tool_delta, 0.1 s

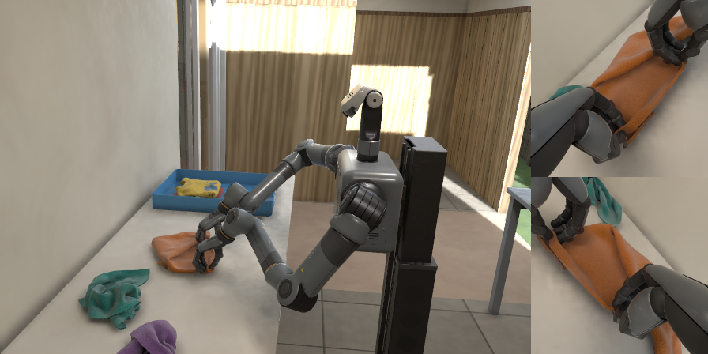R -187 786 1602, -1 100 0, -94 -1 -34, 0, tips 19 48 116, 25 58 121, 6 64 122, -14 66 121. L -171 786 1433, 0 100 0, 98 0 -20, 2, tips 19 -44 118, 25 -61 122, 6 -64 122, -14 -66 121. Base. Camera 1605, 1 30 95, 100 -3 0

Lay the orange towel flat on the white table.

R500502500t501509497i499492498m500494500r500495500 L500499501499500500498t502487493i499512497m500507499r500504500 B500500500
